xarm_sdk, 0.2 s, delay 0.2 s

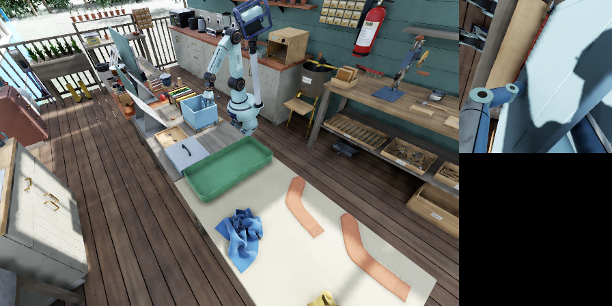R 296 14 113, 23 1 -97, 97 -3 23, 11, tips 0 -25 146, 3 5 145, -7 6 143. Base. Camera 1001 1305 984, -41 -58 -70, -79 61 -5
arm.set_servo_cartesian([296.0, 14.2, 113.1, 167.0, -0.8, 88.3])
arm.set_gripper_position(65)
arm.move_thumb(0.0, -24.8, 146.3)
arm.move_index(3.1, 5.4, 144.8)
arm.move_middle(-6.8, 6.1, 143.0)
base.move(0.0, 0.0, 0.0)

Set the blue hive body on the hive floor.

arm.set_servo_cartesian([296.0, 14.1, 118.3, 166.2, -0.7, 88.3])
arm.set_gripper_position(71)
arm.move_thumb(0.0, 1.2, 133.5)
arm.move_index(-21.3, -12.3, 122.2)
arm.move_middle(14.2, -7.7, 125.7)
base.move(0.1, 0.1, 0.0)
